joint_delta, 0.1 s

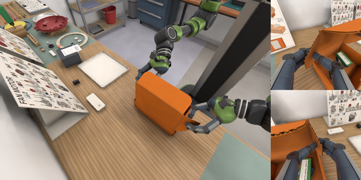R joints -6 1 99 49 -52 58, 656 -102 965, 85 3 -53, 3 -100 0, 0, tips 0 -4 143, 12 8 146, -12 14 145. L joints 8 3 96 66 -82 32, 623 131 965, 79 -38 -49, -43 -90 0, 0, tips 0 -1 141, 12 -14 145, -12 -19 145. Torso joints 692. Base. Camera 882 162 1391, -35 -48 -80, -81 59 1

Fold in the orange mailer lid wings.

R499500500499501500500t500511495i500475485m500489496 L494496506498509506500t500488493i500514494m500512496 B500500500
